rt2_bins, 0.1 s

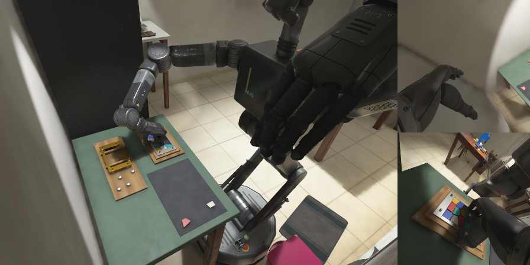R 412 -216 19, -4 0 -100, -100 -4 4, 19, tips 17 23 107, 17 69 108, 6 44 65, -9 41 58, -22 41 52. L 456 401 577, 0 0 -100, -100 0 0, 96, tips 15 12 123, 21 -106 124, 4 -106 125, -13 -107 122, -28 -104 102. Base. Camera 689 528 756, -43 -63 -65, -85 52 6

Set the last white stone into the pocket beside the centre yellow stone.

0 127 131 132 128 128 139 213 128 130 128 128 126 128 128 128 134 128 127 134 129 126 132 128 128 128 128 128 128 0 128 128 128 128 128 128 128 128 128 128 128 128 128 128 128 128 128 128
